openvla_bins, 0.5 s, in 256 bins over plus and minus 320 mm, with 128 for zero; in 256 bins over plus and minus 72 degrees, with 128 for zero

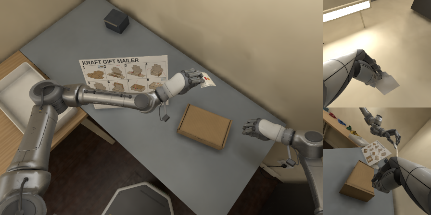R 373 107 843, -27 16 95, -79 -60 -13, 0, tips 18 44 134, 25 55 135, 6 54 135, -11 55 132. L 151 -108 765, 80 -25 55, -37 51 77, 0, tips 18 -46 134, 25 -57 135, 7 -58 134, -11 -52 131. Base. Camera 1026, -2 -35 -93

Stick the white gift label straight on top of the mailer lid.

128 128 128 128 128 128 0 128 128 128 128 128 128 128 128 128 128 128 128 146 162 145 122 110 98 0 128 127 127 128 129 128 128 128 128 128 128 128 128 128 128
